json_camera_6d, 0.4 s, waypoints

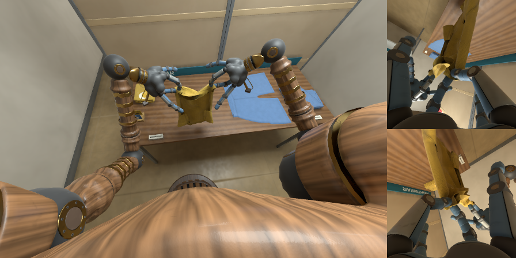R 99 -229 676, -73 24 64, -67 -4 -74, 0, tips 0 -12 176, 123 0 175, 0 8 173, -115 0 177. L -81 -203 662, 67 4 74, -73 25 64, 0, tips 0 11 176, 115 0 177, -1 -8 174, -116 0 177. Base. Camera 970, 0 -45 -89
{"right": {"position": [0.099, -0.229, 0.676], "rotation": [0.154, 0.969, -0.195, -0.670, -0.043, -0.741], "gripper": 0.000, "thumb": [0.000, -0.012, 0.176], "index": [0.123, 0.000, 0.175], "middle": [0.000, 0.008, 0.173], "ring": [-0.115, 0.000, 0.177]}, "left": {"position": [-0.081, -0.203, 0.662], "rotation": [0.154, 0.968, -0.196, -0.728, 0.246, 0.641], "gripper": 0.000, "thumb": [0.000, 0.011, 0.176], "index": [0.115, 0.000, 0.177], "middle": [-0.001, -0.008, 0.174], "ring": [-0.116, 0.000, 0.177]}, "base": [0.000, 0.000, 0.000]}

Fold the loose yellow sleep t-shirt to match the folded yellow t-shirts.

{"right": {"position": [0.098, -0.231, 0.679], "rotation": [0.156, 0.966, -0.208, -0.672, -0.051, -0.739], "gripper": 0.000, "thumb": [0.000, 0.010, 0.160], "index": [0.129, 0.000, 0.171], "middle": [0.000, -0.020, 0.152], "ring": [-0.115, 0.000, 0.177]}, "left": {"position": [-0.081, -0.205, 0.664], "rotation": [0.153, 0.966, -0.208, -0.726, 0.253, 0.639], "gripper": 0.000, "thumb": [0.000, -0.012, 0.160], "index": [0.116, 0.000, 0.177], "middle": [0.000, 0.021, 0.151], "ring": [-0.115, 0.000, 0.177]}, "base": [-0.031, -0.004, 0.001]}
